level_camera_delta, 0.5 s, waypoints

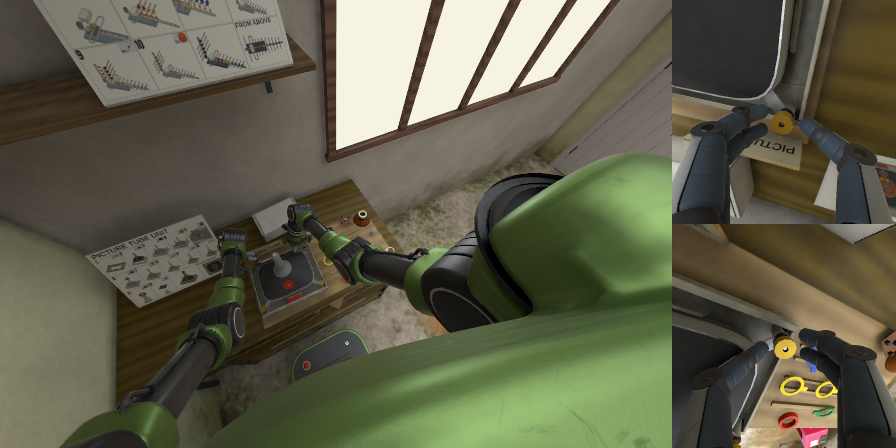R -149 939 465, 13 98 18, 55 -22 80, 33, tips 0 -26 145, 12 24 147, -12 25 147. L -376 939 361, 20 97 10, -87 22 -45, 34, tips 0 26 146, 12 -25 147, -12 -25 146. Base. Camera 1820, 0 85 52, 100 0 0

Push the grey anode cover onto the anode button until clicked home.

R550460510497513502501t500498501i500500500m500500499 L450440470496518511501t500501500i500500500m500500500 B500500500
